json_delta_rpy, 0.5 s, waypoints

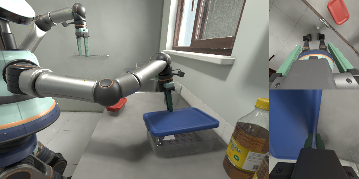R 524 -533 126, 15 -19 -97, 56 82 -7, 11. L 347 -26 352, 0 0 -100, 0 -100 0, 80. Camera 15 -791 404, 67 66 -33, 71 -71 3

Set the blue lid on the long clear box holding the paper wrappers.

{"right": {"position": {"x": 0.1, "y": -6.2, "z": -18.3}, "rotation": {"roll": -0.1, "pitch": -1.4, "yaw": -0.5}, "grip": 0.01}, "left": {"position": {"x": -0.1, "y": -0.1, "z": -0.1}}}
